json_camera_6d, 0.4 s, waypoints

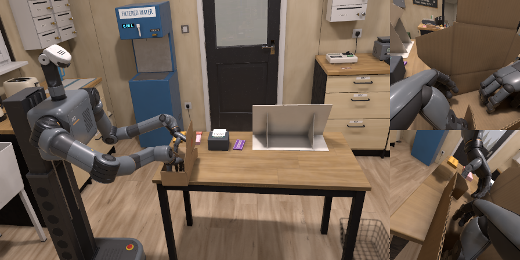R -104 234 1596, 9 89 44, 38 -44 81, 67, tips 17 6 123, 28 91 125, 6 87 124, -16 90 121. L -68 136 1702, -8 96 -25, -97 -2 23, 55, tips 16 -11 124, 27 -82 125, 6 -82 125, -16 -83 121. Base. Camera 1725, -8 -89 -44
{"right": {"position": [-0.104, 0.234, 1.596], "rotation": [-0.922, -0.093, 0.376, 0.377, -0.441, 0.815], "gripper": 0.067, "thumb": [0.017, 0.006, 0.123], "index": [0.028, 0.091, 0.125], "middle": [0.006, 0.087, 0.124], "ring": [-0.016, 0.090, 0.121]}, "left": {"position": [-0.068, 0.136, 1.702], "rotation": [-0.220, -0.263, -0.939, -0.972, -0.019, 0.233], "gripper": 0.055, "thumb": [0.016, -0.011, 0.124], "index": [0.027, -0.082, 0.125], "middle": [0.006, -0.082, 0.125], "ring": [-0.016, -0.083, 0.121]}, "base": [0.000, 0.000, 0.000]}

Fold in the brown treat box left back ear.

{"right": {"position": [-0.103, 0.247, 1.598], "rotation": [-0.922, -0.096, 0.375, 0.379, -0.426, 0.822], "gripper": 0.066, "thumb": [0.017, 0.006, 0.124], "index": [0.028, 0.088, 0.125], "middle": [0.006, 0.089, 0.125], "ring": [-0.017, 0.090, 0.121]}, "left": {"position": [-0.051, 0.100, 1.770], "rotation": [-0.194, -0.268, -0.944, -0.979, -0.007, 0.204], "gripper": 0.054, "thumb": [0.017, -0.011, 0.124], "index": [0.027, -0.083, 0.125], "middle": [0.006, -0.082, 0.125], "ring": [-0.016, -0.083, 0.121]}, "base": [0.000, 0.000, 0.000]}
